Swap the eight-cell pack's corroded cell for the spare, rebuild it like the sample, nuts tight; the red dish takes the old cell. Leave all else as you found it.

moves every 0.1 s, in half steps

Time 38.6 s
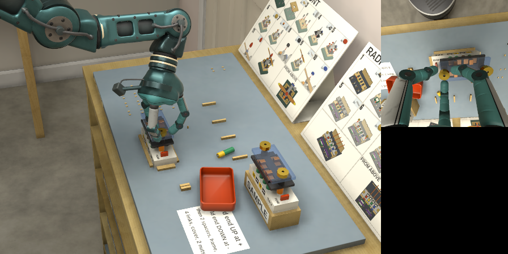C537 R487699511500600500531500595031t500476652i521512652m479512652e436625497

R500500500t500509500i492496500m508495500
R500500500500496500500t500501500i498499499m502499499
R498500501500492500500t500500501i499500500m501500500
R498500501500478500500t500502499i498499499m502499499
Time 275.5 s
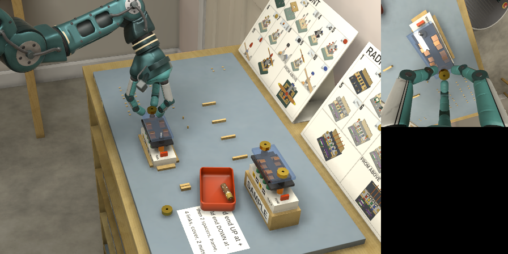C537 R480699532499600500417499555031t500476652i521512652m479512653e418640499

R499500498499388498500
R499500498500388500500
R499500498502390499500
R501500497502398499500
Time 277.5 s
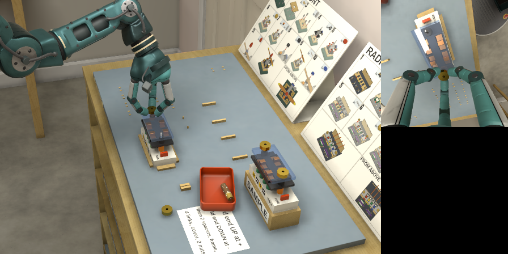C537 R480699532499600500421499561018t500482652i514508651m485509652e416642497

R503498503499612498500
R503498501500612500500
R503498501501612502500
R503498501501608502500
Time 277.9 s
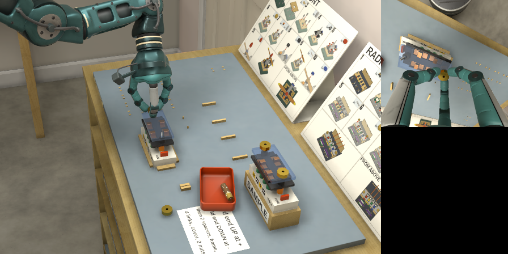C537 R480699532501600500491500600018t500482651i514508651m485509652e427629507

R502498499499572503500
R501498497499530503500
hold
R499498498502500499500
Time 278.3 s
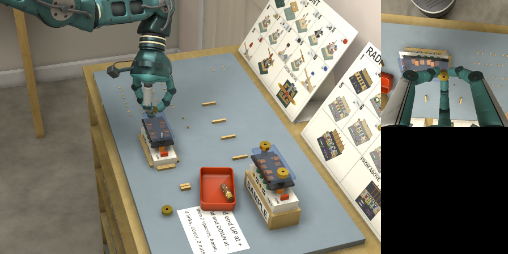C537 R481699532500600499513501599018t500482651i514508651m485509652e434621510

hold
R500498500t500505498i494497497m508495496
Rt500504499i495497498m506496497
Rt500502499i498499499m503499499
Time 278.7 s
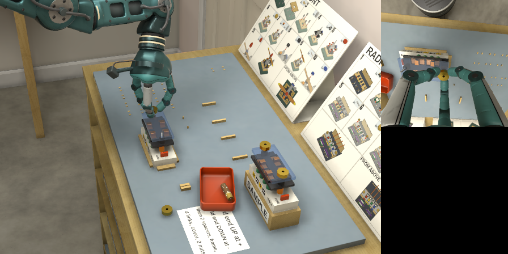C537 R481699532500600500513500599019t500481652i514508652m485509652e434622510

R500500500500498500500t500500499i500500499m499500500
R499500498500494500500t500499500i501500500
R499498498500486500500t500499500i501501500m499501500
R500500500500452500500t500498500i501501500m498501500
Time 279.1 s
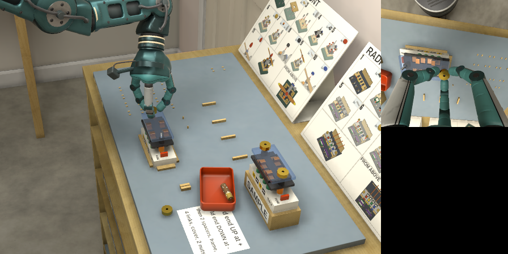C537 R481699532500600500504500600023t500479652i516510652m483510652e432623509

R500500500500412500500t500497500i502501500m497502500
R498502501500392500500i502501499
R496500500500388500500t500500499
R497500497500388500500t500499500i502501500m498501500
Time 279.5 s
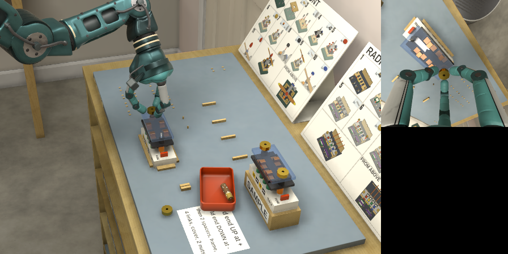C537 R480699532500600500432500573027t500478651i518511651m481511652e421637502

R498500496500388500500i502501501
R499500498500388500500i502501501
R499500498500388500500t500499501i502501501
R499502498502390499500
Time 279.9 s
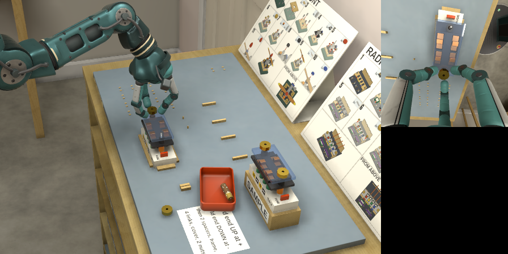C537 R480699532499600500400499499031t500476652i520512652m479512652e412645492

R501500497502394499500
R502500499501428497500
R502500499501470497500
hold
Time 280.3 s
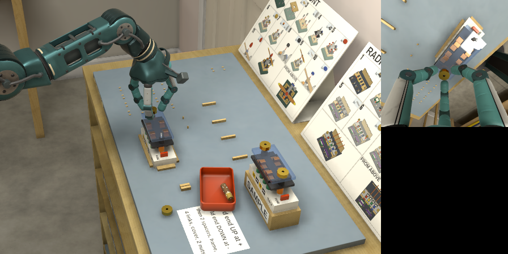C537 R480699531501600500410501457031t500476653i521512652m479512652e410648487

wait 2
R500500500
hold
R497500499
hold
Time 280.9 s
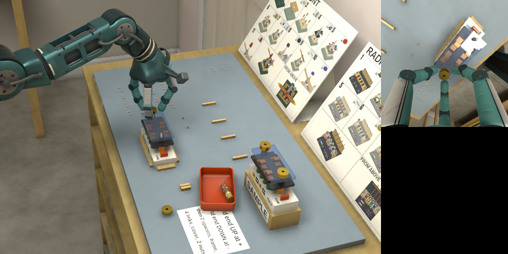C537 R480699531500600500409501458031t500476653i521512652m479512652e410648487

hold
hold
Rt500505500i496498500m504498500
R502500499498502501500t500510500i491495500m508495500
R503500501500506500500t500503499i496498499m503498499
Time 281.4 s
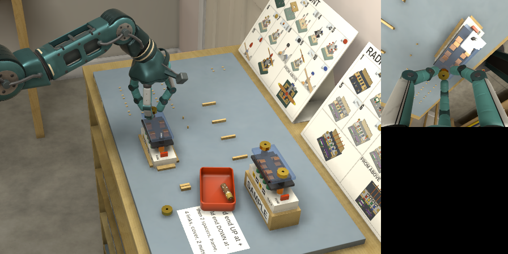C537 R480699531500600500409500458024t500480653i518510653m482510653e410648487

R501500502500518500500t500505497i494496496m506496496
R498500501500554500500t500508495i490494494m510494494
R498500501500590500500t500509495i490494494m510494494
R501498502500608500500t500510496i490494495m510494495
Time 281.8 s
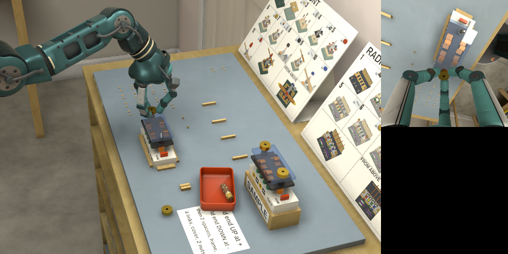C537 R480700531500600500401500485018t500482652i514508651m485508651e410647490

R501498502500612500500
R503498501500612500500
R503498501500612500500
R503498501500614500500
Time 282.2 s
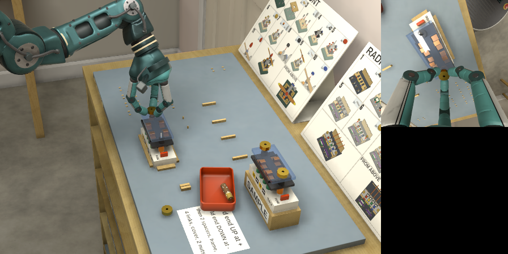C537 R480700532500600501429499570018t500482652i514508651m485508651e418639500

R501498502498614501500
R501498502498612501500
R502496499500604500500
R501496497500566500500
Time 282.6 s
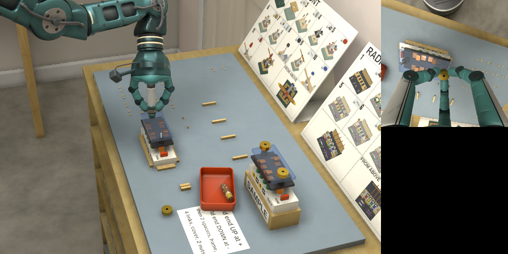C537 R480699532500600500502500600018t500482652i514508651m486508651e431625509

hold
R497498499500504500500
R499498498500500500500
hold
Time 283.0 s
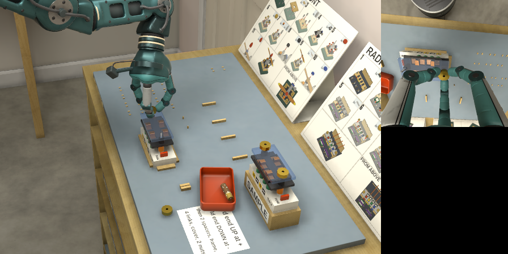C537 R480699532500600500513500599018t500482652i514508651m486508651e433622510

Rt500508496i493494496m507495496
Ri493494496m507495496
Ri493494496m507495496
R500498500i493494496m507495496
Ri493494496m507495496
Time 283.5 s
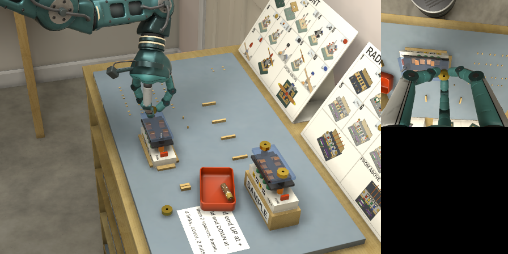C537 R480699532500600500513500599018t500482652i515508651m485508651e434622510

Ri493494496m507494496
Ri493494496m507494496
Ri493494496m507494496
Ri493494496m507494496
Rt500504498i496497498m504497498
R500498500500498500500t500501500i499500500m501500500
R500498500500496500500t500499500i501500500m499500500
R500500500500492500500t500499500i501501500m499501500
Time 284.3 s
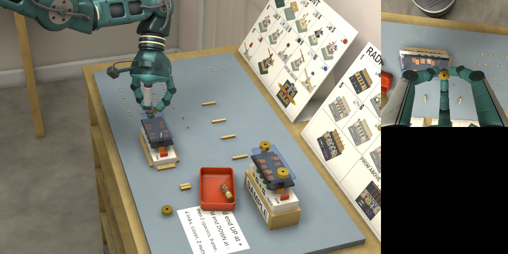C537 R480699532500600500511500599021t500480652i516509652m484509651e433622510

R500500500500466500500t500498499i501501499m498501499
R500500500500426500500t500497500i502501500m498501500
R499500498500398500500t500498500i501501500m498501500
R497500499500390500500i501500499
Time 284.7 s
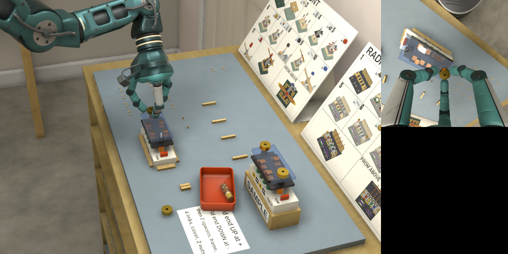C537 R481699532500600500455500589026t500478652i518510651m482510651e425632506

R497500499500388500500i501501500m499501500
R499500498500388500500t500499501i502501501m498501501
R499502498500388500500i502501501m498501501
R499502498502388499500t500499500i502501501m498501501
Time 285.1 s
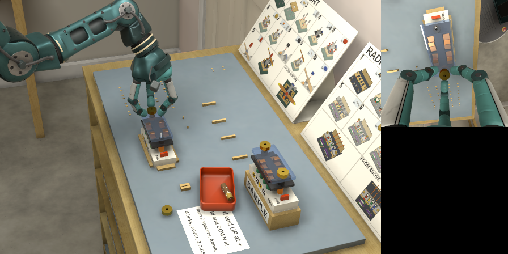C537 R480699532499600500404499527029t500477653i520511652m481511652e414643496

R499500498502390499500t500499500m498501501
R499500498502392499500
R501500497501412497500
R502500499499454498500
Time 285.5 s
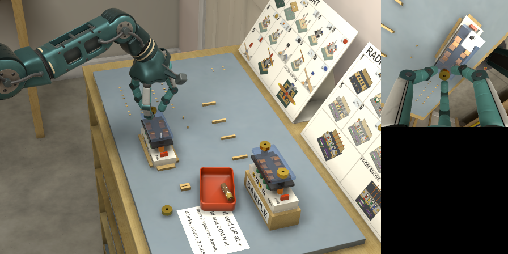C537 R480699531501600500409501459031t500476652i520512652m479512653e410648487

hold
R500500500
hold
Rt500505500i496498500m504497500
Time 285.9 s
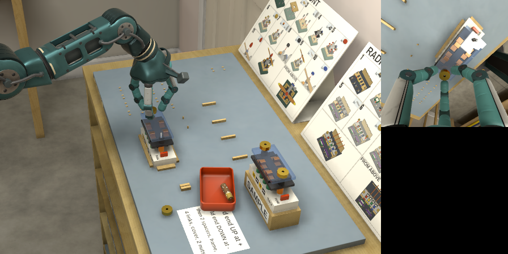C537 R480699532500600500409500458031t500476652i520512652m479512653e410648487

Rt500510500i491495500m509495500
R500500500500504500500t500503499i496498499m504498499
R500500500500508500500t500501500i499499500m501499500
R500500500500530500500t500504499i497498499m505497498
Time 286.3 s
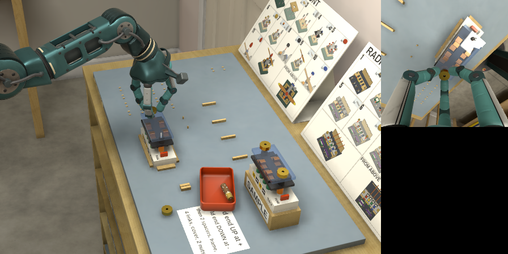C537 R480699531500600500407500463022t500481653i516509652m483510653e410648487

R500500500500570500500t500509497i491495496m510494496
R500500500500600500500t500512495i486492493m514492493
R501500502500610500500t500512494i486492492m514492492
R501500502500612500500
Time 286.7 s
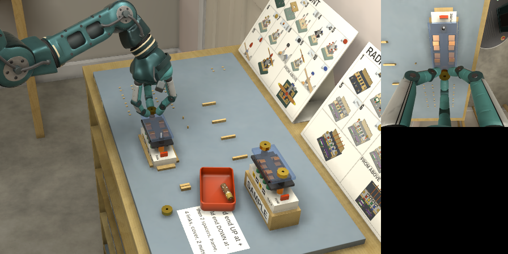C537 R480699532500600500406500533018t500483652i515508652m485509652e413645493

R501498502500612500500
R501498502500612500500t500511495
R501498502498614501500
R502498504498612501500
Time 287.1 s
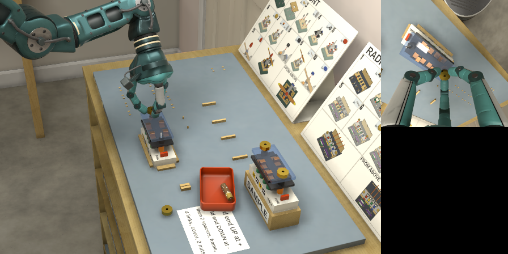C537 R480699532500600500462500592017t500483652i515509652m485509652e423635504

R502498504500612500500
R501498502500592500500
R501498502501548502500
Rt500509496i488493494m511494495
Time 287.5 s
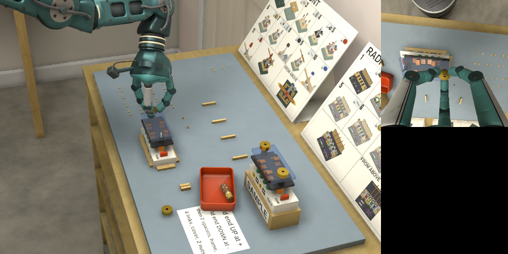C537 R480699532500600499513501599018t500483652i515509652m485509652e434621510

R500498500t500508497i490494495m509495496
hold
hold
hold
Rt500505498i494496497m505497497
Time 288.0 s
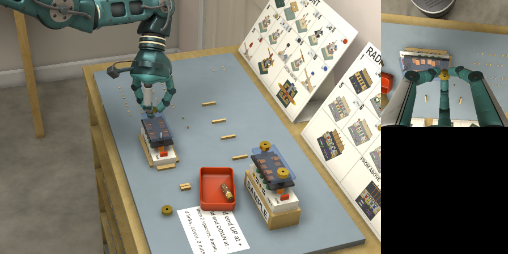C537 R480699532499600500513500599018t500483653i515509652m485509653e434621510

R500498500500498500500t500501500i499500500m501500500
R500498500500494500500t500499500i501500500m499500500
R500500500500482500500t500498500i501501500m499501500
R500502500502446499500t500498499i501501499m498501499
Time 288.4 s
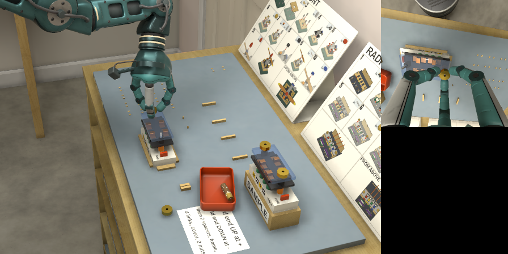C537 R481699532499600500501500600022t500481653i517510653m484510653e433623509

R498502501502410499500t500497500i502501500m497501500
R497500497499392498500t500495500i505503500m495503500
R497500497499388498500t500496500m496502500
R497500499500388500500i502501500
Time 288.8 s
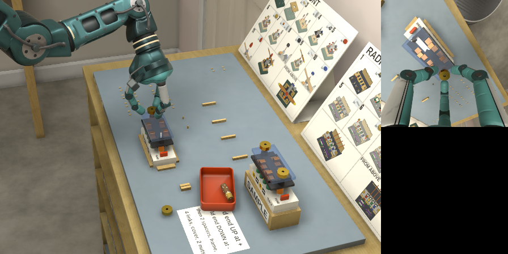C537 R480699532500600500430500571032t500476653i521512653m479512652e420637502

R499500498500388500500
R501500497500388500500
R499502498500388500500
R499500498502390499500
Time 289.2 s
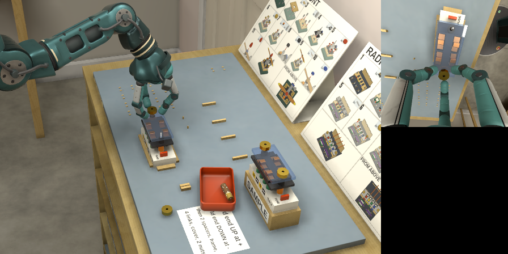C537 R480699532499600500400499496032t500476653i521512653m479512652e412646492

R499500498501398497500
R502500499501434497500
R502500499500474500500
R500500500500494500500
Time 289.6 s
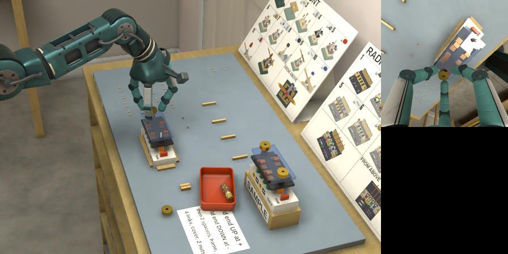C537 R480699531500600500409500457032t500476653i521512653m479512652e410648487

hold
hold
hold
hold
hold
